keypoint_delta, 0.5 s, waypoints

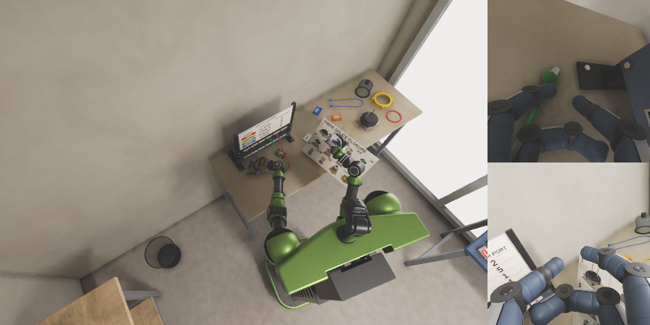R 460 1316 813, -7 15 99, 97 24 3, 0, tips 0 -14 147, 12 22 147, -12 -22 98. L -30 1676 781, -72 70 -2, -34 -33 88, 0, tips 0 13 146, 12 -21 147, -12 22 97. Base. Camera 2552, -4 89 45, 100 5 0

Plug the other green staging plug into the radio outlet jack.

R501500499t500500500i500501500m500500499 L518488491500499475505499477t500500499i500499499m500500500 B500500500
